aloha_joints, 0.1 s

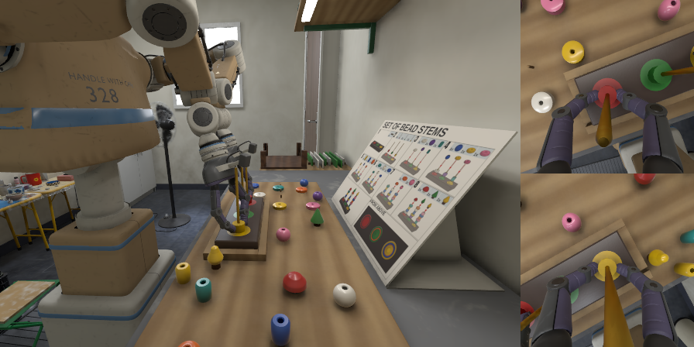R joints 100 -11 -120 96 -74 -9 -41, 380 -92 62, 31 -19 -93, -53 -85 1, 23, tips 0 -21 146, 0 20 147. L joints 102 2 -124 111 -53 -22 -94, 381 77 62, 34 -12 -93, -32 -95 0, 21, tips 0 19 146, 0 -18 146. Torso joints 512. Base. Camera 465 -577 300, -6 97 -25, 100 6 -2
[1.789, 0.041, -2.165, 1.934, -0.930, -0.377, -1.647, 0.16, 0.000, 0.019, 0.146, 0.000, -0.018, 0.146, 1.739, -0.189, -2.094, 1.682, -1.288, -0.159, -0.721, 0.19, 0.000, -0.021, 0.146, 0.000, 0.020, 0.147, 0.512, 0.000, 0.000, 0.000]

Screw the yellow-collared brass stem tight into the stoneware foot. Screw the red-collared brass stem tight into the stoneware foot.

[1.788, 0.041, -2.165, 1.932, -0.930, -0.377, -1.648, 0.05, 0.000, -0.001, 0.137, 0.000, 0.010, 0.133, 1.723, -0.212, -2.085, 1.618, -1.320, -0.119, -0.654, 0.25, 0.000, -0.026, 0.146, 0.000, 0.025, 0.147, 0.512, 0.000, 0.000, 0.000]
